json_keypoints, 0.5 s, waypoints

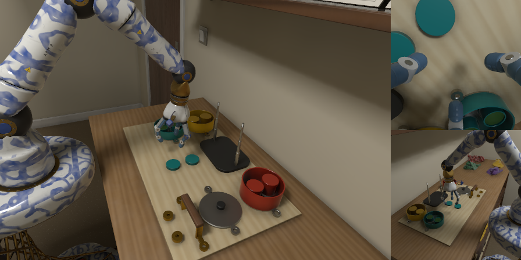R 502 20 93, -12 6 -99, -37 92 10, 68, tips 0 -42 147, 36 21 147, -36 21 146. Base. Camera 242 -639 589, 39 74 -54, 90 -44 5
{"arm": {"points": [516.0, 12.7, 211.6, 518.4, -20.4, 88.1, 485.7, 60.7, 97.1], "thumb": [0.0, -42.0, 146.7], "index": [36.2, 21.2, 146.6], "middle": [-36.3, 20.8, 146.4]}, "base": [0.0, 0.0, 0.000]}

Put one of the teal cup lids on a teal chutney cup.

{"arm": {"points": [477.9, -36.6, 172.2, 478.9, -73.7, 49.8, 444.8, 7.3, 56.7], "thumb": [0.0, -42.3, 147.0], "index": [36.5, 21.5, 146.7], "middle": [-36.6, 20.9, 146.4]}, "base": [0.0, 0.1, 0.001]}
